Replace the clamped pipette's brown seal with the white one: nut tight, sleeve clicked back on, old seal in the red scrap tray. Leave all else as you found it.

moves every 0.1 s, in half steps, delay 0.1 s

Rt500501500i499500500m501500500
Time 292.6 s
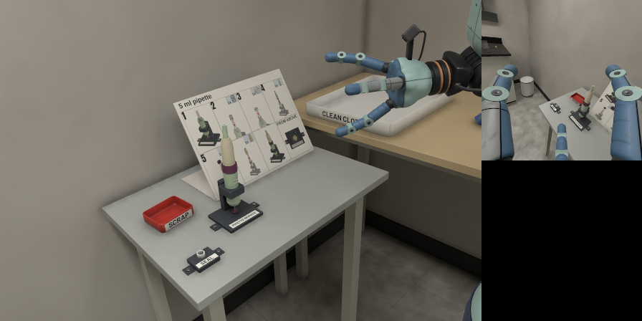C527 R540557417400507497500536593142t500418647i571541647m429541647e590477379

R492512483499492490500t500512500i490494500m510494500
R480530457498478477500
R474546436499466464500t500510499i491495499m509495499
R479558428502460454500t500507499i491495499m509495499
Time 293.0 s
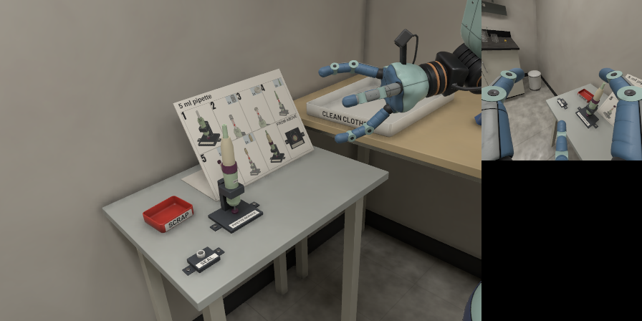C527 R537562410403518486493538592125t500429647i561535647m439535647e589476377

R493560432510458450500t500506500i490495500m510495500
R504564437520456444500t500505500i490494500m510494500
R512560454529458442500t500506500i489494500m511494500
R521552473539460444500t500507500i490494500m510494500
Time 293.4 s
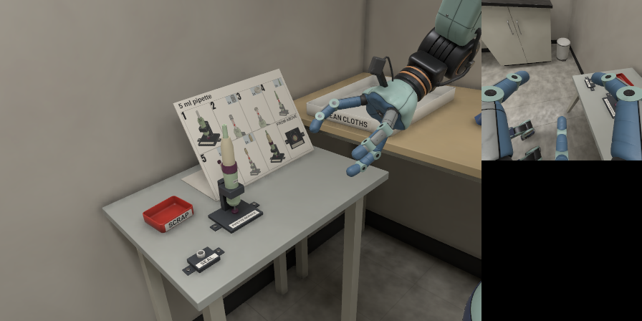C527 R536577395426556462478533592103t500437647i550529647m450529647e587474367

R522540499549464451500t500508500i490494500m510494500
R514524523557466458500t500508500i490494500m510494500
R499502544565468467500t500509500i490494500m510494500
R483480558569470479500t500509500i495497500m505497500
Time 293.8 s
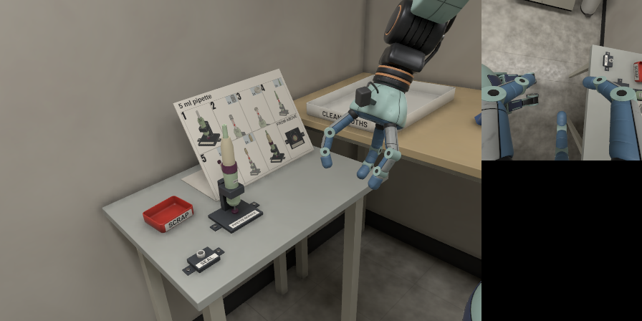C527 R541585397461589476461507592078t500446646i538522647m462522647e590472354

R464456562571474492500t500511500i496497500m504497500
R447436559567474502500t500512500i497498500m503498500
R434422546562476510500t500501500
R427412535558476517500t500510498i484491495m516491495
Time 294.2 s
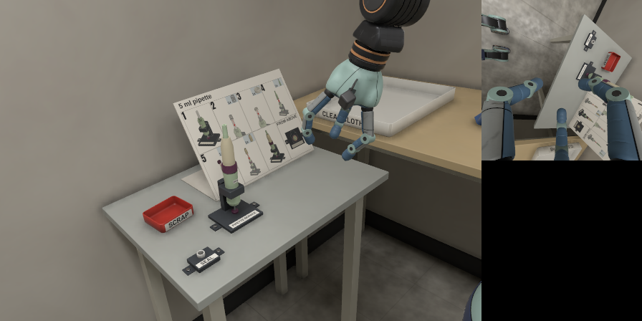C527 R532574411466592517443465574061t500460647i533519647m467519647e600472344

R429408519552478523500t500504500i499500500m501499500
R435412507542480524500t500513497i488493496m512493496
R455440500525486516500t500500501i507504502m494504502
R479474499512494507500
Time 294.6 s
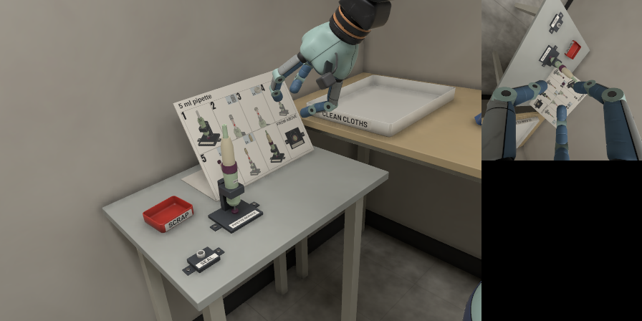C527 R516555415448575540442434547041t500468645i524514644m476513644e610473340

Rm492505502
Ri503502501
R502502501
hold
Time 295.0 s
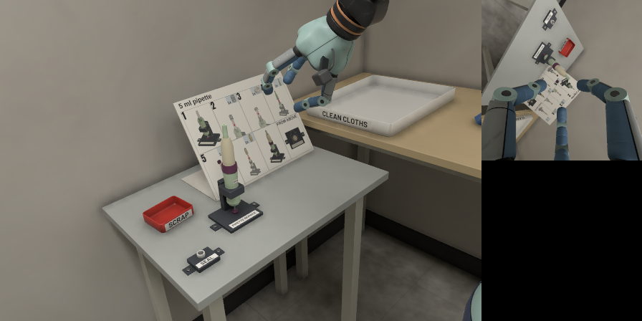C527 R515553415446573542442432545055t500464647i531518647m469518646e611473340

B502500499
B511501494
B525501486
B540501477
